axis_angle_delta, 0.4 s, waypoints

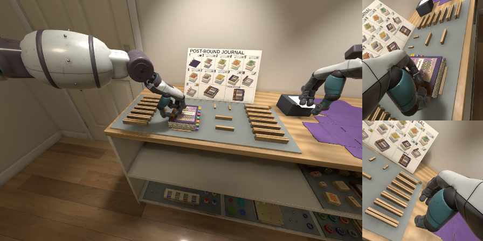R 741 -352 173, 0 0 -100, 100 0 0, 40, tips 22 28 153, 30 88 154, 6 88 154. L 745 145 60, -1 5 -100, -67 74 5, 4, tips 24 -39 133, 27 -73 135, 9 -55 79. Base. Camera 265 16 412, 78 15 -61, 18 -98 0

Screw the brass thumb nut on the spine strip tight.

right position: 0.0 0.0 0.0; gripper: 4.0; thumb: 0.0 0.0 0.0; index: 0.0 0.0 0.0; middle: 0.0 0.0 0.0
left position: 0.1 -0.2 -0.1; rotation: -0.01 0.03 -1.00 33.0; gripper: 0.0; thumb: 0.1 -0.7 -0.3; index: 0.1 0.5 -0.3; middle: 0.0 0.0 0.0
base: 0.0 0.0 0.0
